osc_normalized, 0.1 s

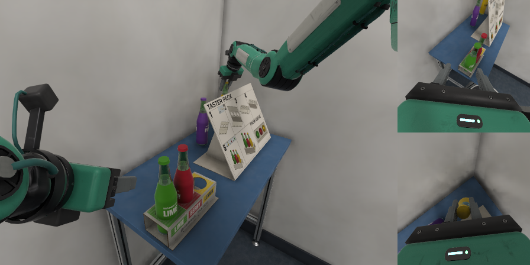R 634 -731 1052, 39 -20 -90, -47 -88 -1, 27. L 430 71 1094, 32 -73 -61, -91 -41 0, 64. Base. Camera 161 213 1322, 49 -74 -45, -83 -56 3

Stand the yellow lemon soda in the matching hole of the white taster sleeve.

[0.028, 0.023, 0.115, -0.003, -0.001, 0.013, 1.00, 0.000, 0.000, 0.000, 0.000, 0.000, 0.000, -0.16, 0.000, 0.000, 0.000]
